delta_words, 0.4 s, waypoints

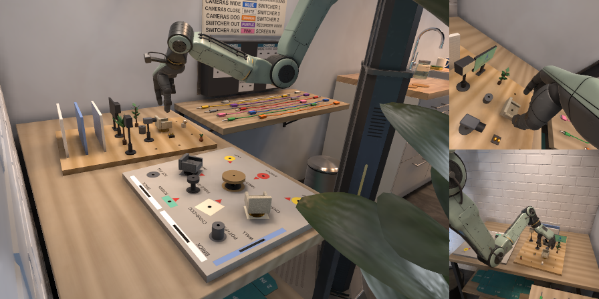R -201 282 1028, -1 100 2, -47 -2 88, 40, tips 20 16 149, 19 96 150, 8 53 89, -13 49 79. Base. Camera 397, 2 40 92, 100 -5 0

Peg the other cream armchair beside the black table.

R left 1 down 34 away 1 tipaway 0 close 1t500502500i500498500m500500500r500500500 B500500500
